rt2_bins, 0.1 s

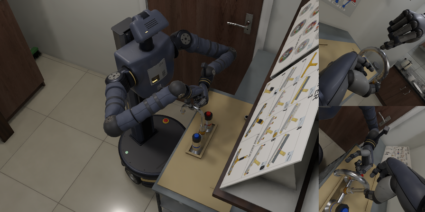R 437 -55 273, 23 8 -97, -32 95 0, 20, tips 15 23 124, 16 72 126, 6 44 73, -10 40 65, -22 40 58. L 381 -28 197, -18 -97 -17, -98 18 0, 20, tips 15 -22 125, 15 -71 126, 6 -44 74, -10 -40 66, -21 -39 59. Base. Camera 1143 -833 1556, -49 40 -77, 69 73 -7

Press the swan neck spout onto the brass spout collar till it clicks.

0 128 128 128 128 128 128 202 128 128 128 128 128 128 128 128 128 128 128 129 128 128 128 131 122 126 128 128 128 201 128 128 128 128 128 128 128 128 128 128 128 128 128 128 128 128 128 128
